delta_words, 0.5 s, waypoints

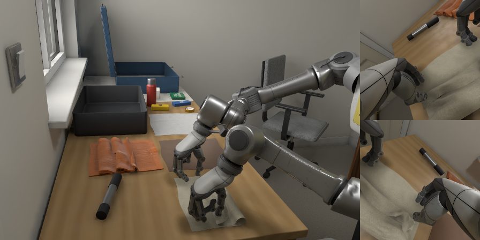R 63 520 845, 20 98 6, -94 20 -27, 26, tips 15 29 134, 26 71 135, 7 72 135, -11 43 71. L 107 520 653, 21 98 3, 97 -21 16, 26, tips 15 -29 134, 25 -71 135, 7 -72 135, -11 -43 72. Base. Camera 551, 2 36 93, 100 -5 0

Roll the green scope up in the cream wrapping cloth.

R right 14 up 57 away 22 tipnear 2 ccw 6 tipleft 3 close 1t500500500i500500500m500500500r500500500 L right 18 up 54 away 5 tipnear 1 tipleft 3 open 1t500500500i500500500m500500500r500500499 B500500500
